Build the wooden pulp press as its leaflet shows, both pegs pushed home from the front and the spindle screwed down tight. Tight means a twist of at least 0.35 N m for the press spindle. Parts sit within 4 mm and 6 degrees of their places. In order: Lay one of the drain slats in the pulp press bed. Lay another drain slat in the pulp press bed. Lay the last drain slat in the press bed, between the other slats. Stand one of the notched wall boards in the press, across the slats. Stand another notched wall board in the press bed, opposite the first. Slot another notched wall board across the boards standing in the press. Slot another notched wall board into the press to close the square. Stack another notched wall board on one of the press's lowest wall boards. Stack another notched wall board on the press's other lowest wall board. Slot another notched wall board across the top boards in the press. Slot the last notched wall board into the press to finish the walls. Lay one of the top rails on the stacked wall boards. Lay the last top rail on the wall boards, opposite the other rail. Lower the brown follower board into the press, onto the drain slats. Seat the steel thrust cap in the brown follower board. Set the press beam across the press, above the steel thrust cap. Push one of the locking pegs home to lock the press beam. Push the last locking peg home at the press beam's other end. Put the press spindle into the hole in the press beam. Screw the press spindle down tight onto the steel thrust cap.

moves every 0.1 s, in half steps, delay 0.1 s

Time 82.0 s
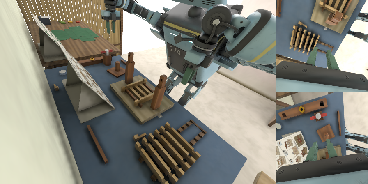C540 R459573485500600500580501560028e484538556 L555572352499600502574499567029e627536327

L517552460497520498500e528522496
L519576462498510499500e531532496
L516594462e531540496
L516602465e528542496
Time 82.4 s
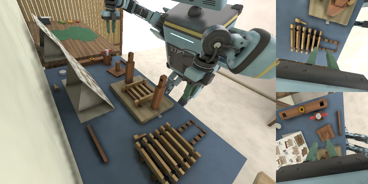C540 R459573485500600500580500560028e484538556 L558588343500600501580499560029e633543326

L515602466e526536499
L515602466
L515600464498500499500
L515602466
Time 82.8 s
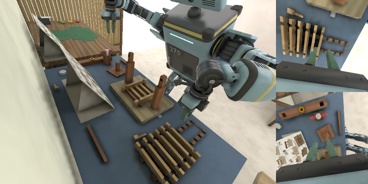C540 R459573485500600499580501560028e483538556 L561610335501600500580499560029e638551326

L514602468
L511600476
L508594483e494524501
L503574492e490516500
